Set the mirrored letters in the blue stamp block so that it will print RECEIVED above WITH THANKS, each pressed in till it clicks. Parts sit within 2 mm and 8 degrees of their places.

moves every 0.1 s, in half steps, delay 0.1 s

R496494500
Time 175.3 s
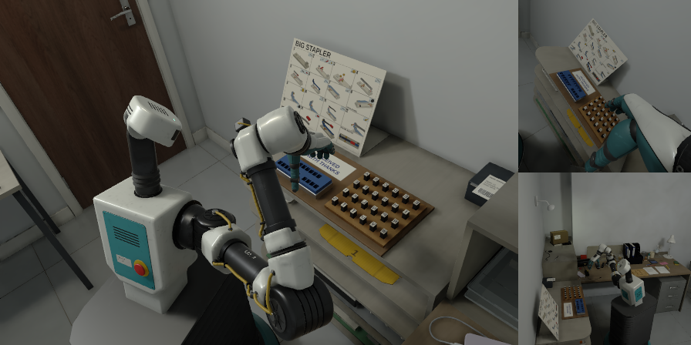C542 R497661424500600500547500588096t515488623i521606624m504606625r487607622l472604602e486667343

Rm500498500
Ri498500500m500481499r500489501l500498501
Ri496500500m500456485r500458494l502476507
Ri495500500m502444462r502436467l506446496
Rm502458456r503448447l507439468
Ri498500500m502482468r502476456l504462454
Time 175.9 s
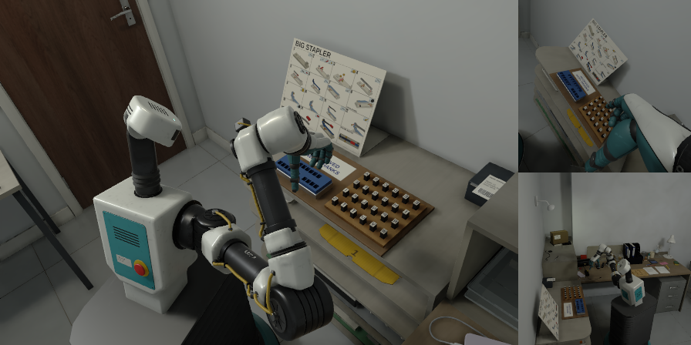C542 R497661424500600500547500588076t515488623i517605624m505553600r488551604l476564606e486667343

Rl502488463
Rm500499494l500500483
Rm500500496r500501495l501500494
R495492502r500501496e509504505
R496486500m500500498e510498503
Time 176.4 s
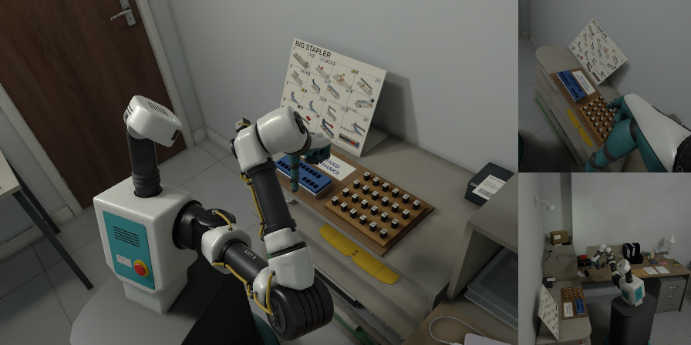C542 R497661424500600500547500588072t515488623i516605624m506544576r490540568l479539560e486667343

R494476499e514490503
R495466497501500498500e520484506
R494458499e526478507
R496454500e528472510
R495446502e510454498
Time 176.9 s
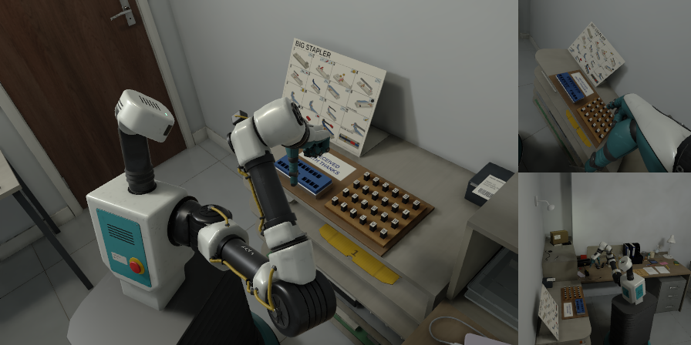C542 R497654423501600501547499588072t515488623i516605624m506544574r490540567l479539559e487662343

R495440502e486432484
R493436501e473422477
R495440502e492438489
R496444503e505450496
R497450505e515460501
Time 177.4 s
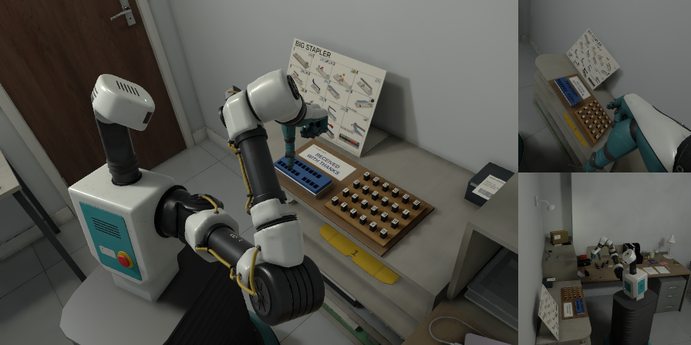C542 R497640422501600501547499588072t515488623i516605624m506544574r490540567l479539559e483644338

R497452505e519462503
R495452504e517462502
R495450504e510458498
R495446504e503450495
R495448504e502450496
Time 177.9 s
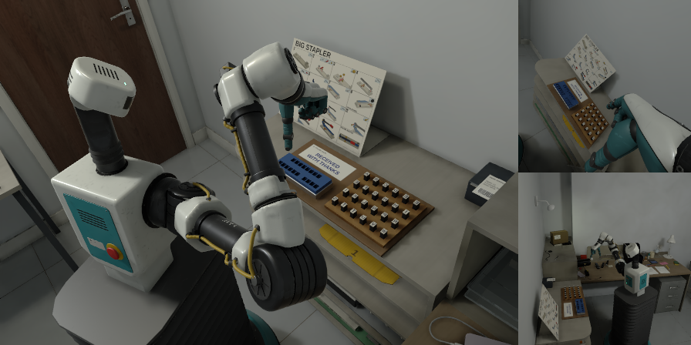C542 R497628423500600501547499588072t515488623i516605624m506544574r490540567l479539559e484631337

R498446504e500450496
R497448505e498448495
R497450505e505456498
R497450505e505456498
R497448505e500450496
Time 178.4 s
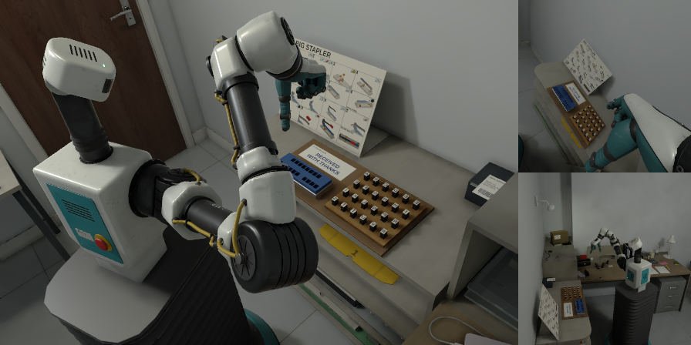C542 R497617423500600501547499588072t515488623i516605624m506544574r490540567l479539559e481615335

R497448505e497446496
R497452505e511460501
R497454505e509462500
R499456506e511464501
R497454505e506460501
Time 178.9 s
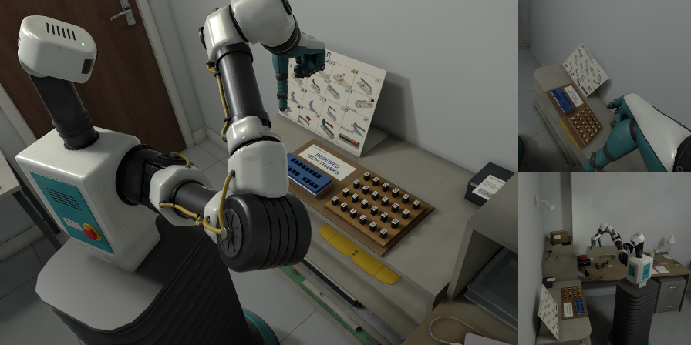C542 R497605423501600501547499588072t515488623i516605624m506544574r490540567l479539559e480601333

R496454507e508460502
R496452507e503454499
R498454508e510462503
R499454506e512466502
R499454506e508462502
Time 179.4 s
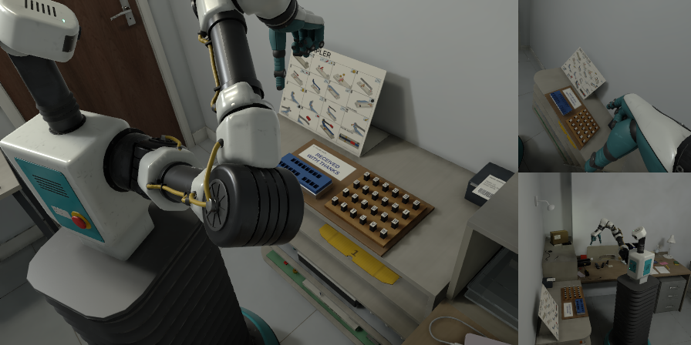C542 R497594423500600501547499588072t515488623i516605624m506544574r490540567l479539559e478587332

R499454506e506460501
R496456507e508462502
R496458507e513470505
R497460505e527482509
R499468506499500502500e554512521
